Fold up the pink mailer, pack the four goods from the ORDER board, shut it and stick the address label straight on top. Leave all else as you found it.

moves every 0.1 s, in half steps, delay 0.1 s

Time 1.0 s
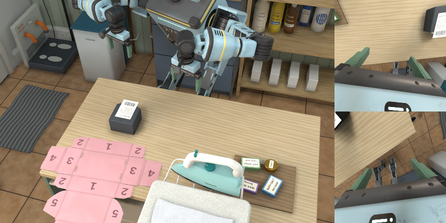C547 R433796624500600500421500561110e382753683 L510778543501600500421501561110e583740555

hold
B501500505
B505499517
B510499534
B514498549
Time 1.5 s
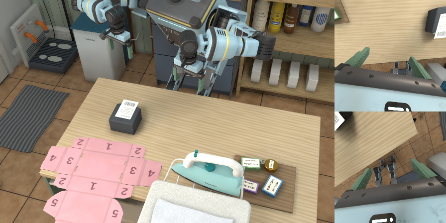C547 R434796621500600500419500558110e382753679 L513778542501600500419501558110e585740556

B517498560
B519498566
B520498567
B519498564
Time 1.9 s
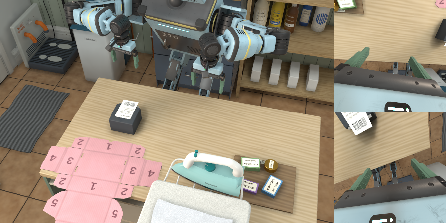C547 R443796596500600500408500540110e380753641 L538778536501600500408501540110e606740566

B516498556
B513498545
B508499529
B503500513
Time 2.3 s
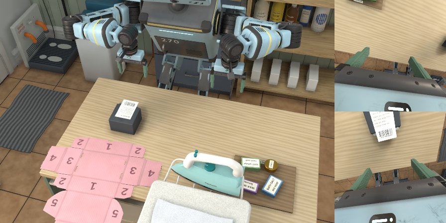C547 R452796583500600501404500527110e383753620 L553778535500600500404500528110e616740573

hold
hold
hold
hold
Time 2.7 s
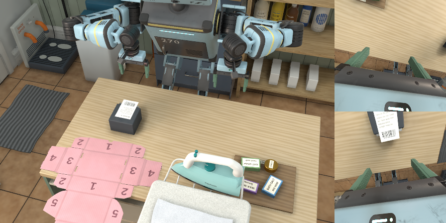C547 R452796582500600500404500526110e384753617 L554778536501600500404501527110e618740575

hold
hold
R463508476495500502460 L459516490495498502460
R425516452490498502460 L415534479490498502460
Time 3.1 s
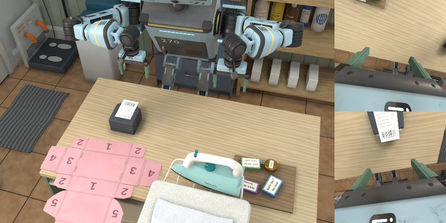C547 R452796581500600500403500526110e384753617 L554778535500600499404500526110e618740575

R405520443490498502460 L395542474488498501460
R407518444488498503460 L397538475489498504500e429492463
R411516444488498503460 L401538476489498504500
R411516444488498503460 L402540475488498503460
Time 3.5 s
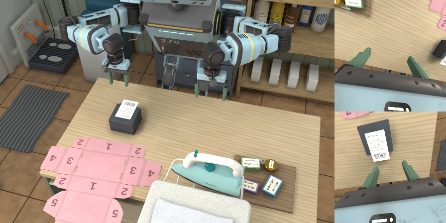C547 R432800569499600491403501525057e377758625 L532787530499600492403501525094e605739566

R410520443488498503460e483508527 L400540474487498505460
R410518443488498503464 L397540475487498505460e417504475
R411514444487498505500 L399538476488496503460
R411516444487498505500 L402536475488496503460
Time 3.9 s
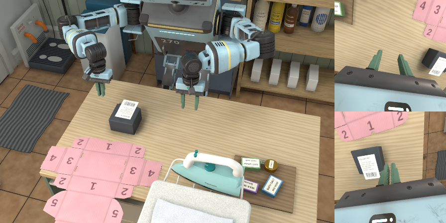C547 R413804556497598483403501523000e373760630 L510795524497598483403501523037e587740559

R410520443489498504500 L402542475489498504470
R410518441488498503500 L400538474489498506500
R412516442488498503500 L400538474487498505500
R414518443488498503500 L404540474488498503500
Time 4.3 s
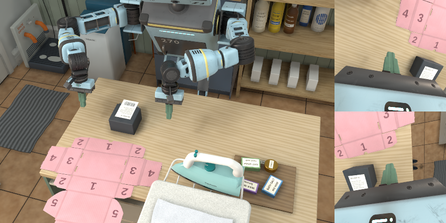C547 R393808543495597474402500521000e373763632 L488804518495597475402500521000e567744556

R419526441488498503500 L408546471488498503500
R429538439490498502500 L417554464489498504500
R453552443493498501500 L447564458
R477562450 L473568454
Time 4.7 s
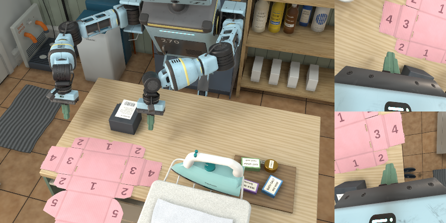C547 R376815531494594468402500520000e375767627 L469815512493594467402500520000e547752557

R494548466 L491550467
R499526482 L498526481
R501508494 L501508494
hold
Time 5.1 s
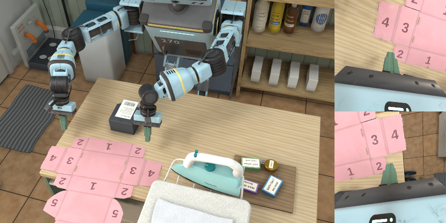C547 R374824525494594467402500519000e379771621 L467824506493594467402500520000e539761558

hold
L501500498
R500504500 L501506498
R501532498500502500500 L499534497498500499500
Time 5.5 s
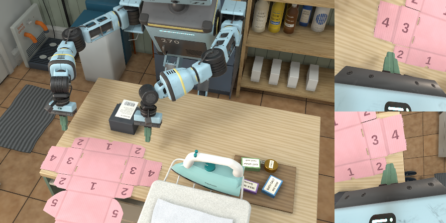C547 R375824524494594466402500520000e379771621 L467824506493594467402500520000e539761558

R501564498500504500500 L498566495498502499500
R501578498500504500500 L498580495500504500500
R501574498499504502500 L500576496
R501554498 L499556497
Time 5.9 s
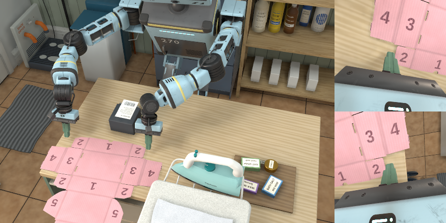C547 R375837524493594467402500522000e380776620 L467838505493594467402500522000e538767558

R502536501 L500538500
R500518500 L500518500
L500508500
hold
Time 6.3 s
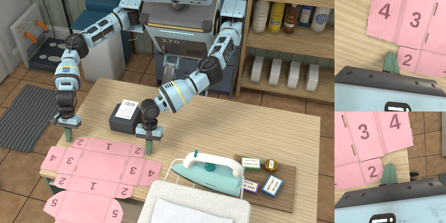C547 R375844524492594466403500523000e381780620 L467844505493594466402500522000e536773559

hold
R500504500
R500508500
hold
R498510499
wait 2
R507506494 L493506501
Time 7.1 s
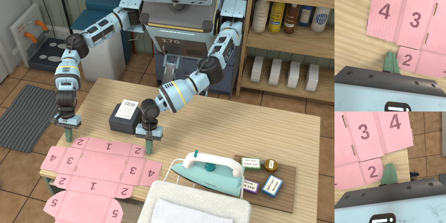C547 R375844524492594466403500523000e381780620 L467844505492594466402500522000e536773559

R514502489503498499500 L483504503500498500500
R519502487501496498500 L478504505
R518504490 L482504505502498501500
R521504497503500499500 L501504503504500502500
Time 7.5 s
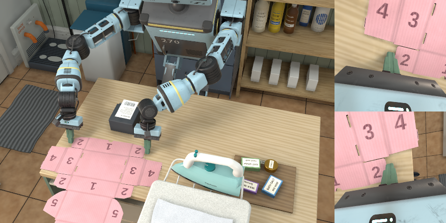C547 R378844523492594467402500521000e382780618 L465844505494594466402501520000e534773560

R534504498 L519506502506500501500
R550506497505498498500 L538506500507500499500
R562506494509498495500 L549506498507500499500
R570506492509498495500 L556506497510500498500e548486482
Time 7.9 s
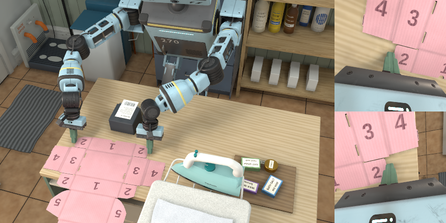C547 R383844523492595470402499522000e383780617 L469844505494595469402500521000e537772559

R574506492509498495500 L559506496510500498500
R574506492510498493500 L562506495510500498500
R579506490511498494500 L566506495512500499500
R584506490511498496500 L570506492510500498500
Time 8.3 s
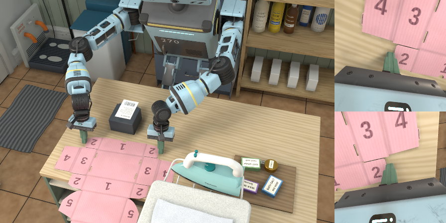C547 R397845522494597477402499521000e389780610 L484844505495597477402500520000e551770554

R584506490509498495500 L571506495510500498500
R583506487e530496472 L572506500505496498500
R582506485502496496500 L574506507503492499500
R583506483500494496500 L573506514505490498500
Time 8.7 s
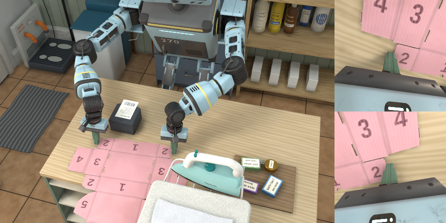C547 R409845520495598481402499521000e394779606 L497844505497598480402500519000e561768553

R580506480500492496500 L572506520510488498500
R577506476500490496500 L570506525510484498500
R572506474500490496500 L565506532512482499500
R567506474500488496500 L559506540512480499500
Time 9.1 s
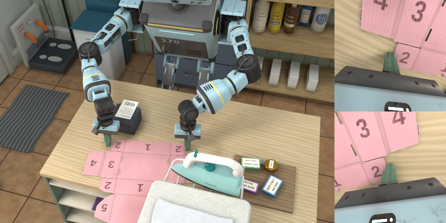C547 R425845516497598481401500514000e402779599 L513845511499599486400500507000e579766553

R560506475500488496500 L552506546512478499500
R550506481498490495500 L538506551509480500500
R543504489498490495500 L529506553507480499500e534490507
R534506494500490496500 L518506552505482498500e522488506
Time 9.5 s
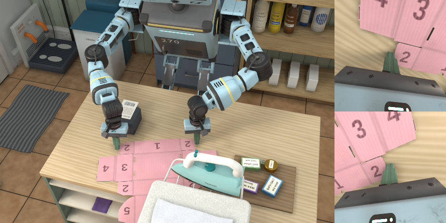C547 R433845513500598481400501508000e408780596 L522845519500600491400500493000e587765554

R528506495500490496500 L512506552504484500500
R523506497500490496500 L505506546504486500500
R516504499500492496500 L500506542504488500500
R505500498 L505502528
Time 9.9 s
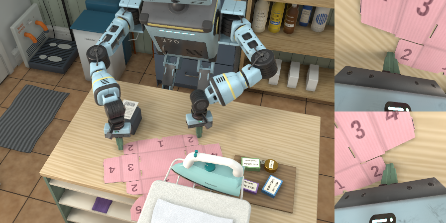C547 R437845512503598481400503500000e410780595 L524845530502600493402500480000e592763556

R497494497 L510496516
R491482496 L511484505
R490472498 L506472501
R494482499 L503478499500498500500
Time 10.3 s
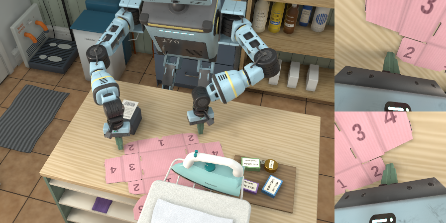C547 R436841511504598481400504500000e410778595 L526842532502600494402500480000e595761557

hold
hold
R500500500
R502498501500502500500 L496498494500502500540
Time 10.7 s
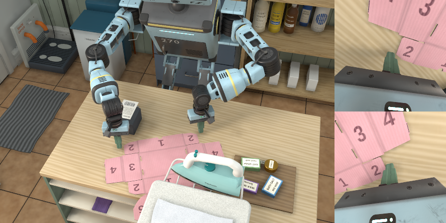C547 R435841511504598481400504500000e409778595 L526841532502600494402500479000e595761557

R513496506504516500500 L483490459496504500540
R527492513507530499500 L469482424494506499540
R535490514508536497500 L460480405492508498540e434492485
R535490514509536495500 L458484404492508498540e427496486
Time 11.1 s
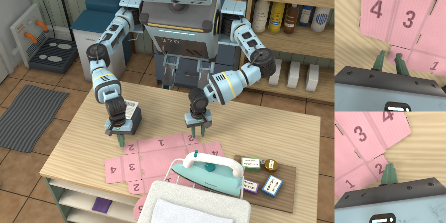C547 R439839513502599484401504515000e411777595 L522838521502600491402500482038e590761555

R535492516511536496500 L457488403490508498540e428512489
R535494516510536498500 L458496404490508498540e420518492
R538492518508536497500 L462502410490506498536e418522495
R536490519508536497500 L466506421492506498500
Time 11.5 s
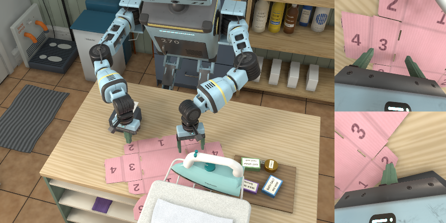C547 R448836517501600491411505545000e415776592 L512836497503599484401501488102e569763553

R534502522508538497500 L478530452494504499500
R533498520504538500500 L490536478
R531500523503538499500 L501536494
R532502526503538499500 L501526498
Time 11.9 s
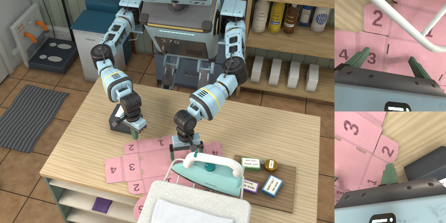C547 R454837521500600495425503566000e416776592 L509842491503598482401502490110e561769553

R530504525504538500500 L497522501
R535506525505538498500 L498522499
R533506524505538498500 L500524500
R530508520504536500500
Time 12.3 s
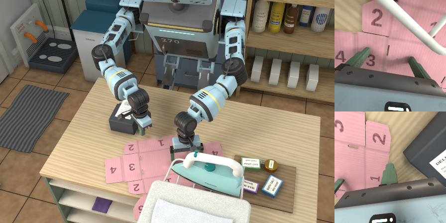C547 R461837527500600498447502585000e417777592 L509844491503598481401501490109e561771553

R529512518503536499500
R528518515503536499500
R526526510503536499500
R524534505501532498500
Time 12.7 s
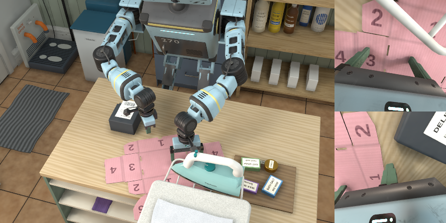C547 R468840532499600500472500596000e418779591 L509844491503598481401501490109e561771553

R515534500500520500500
R505526494
R502514486
R502510477
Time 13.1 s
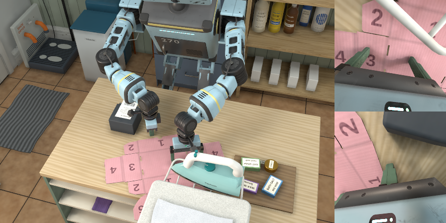C547 R471845532499600500484500599000e421782591 L509844491503598481401501490109e561771553

R502508472
R502508472
R501508478
hold
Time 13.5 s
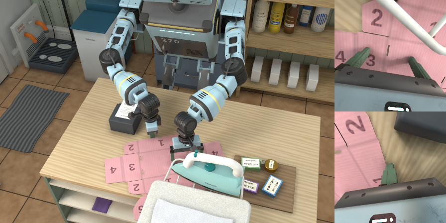C547 R471845529499600501483499599000e425782590 L509844491503598481401501490109e561771553

hold
R500500491
R500494491
R500488491492500498500
